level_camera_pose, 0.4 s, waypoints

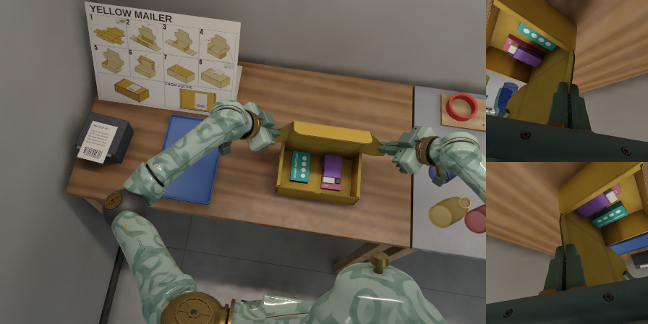R 369 1007 429, -48 78 40, -60 4 -80, 2. L 92 1007 472, 57 79 24, -35 -4 94, 2. Base. Camera 1179, 1 93 36, 100 -1 0
R592752357452578540440504420002 L523752368557579524465496594002 B500500500

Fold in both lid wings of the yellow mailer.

R586753352482574564406505468000 L528752361535574557418495557000
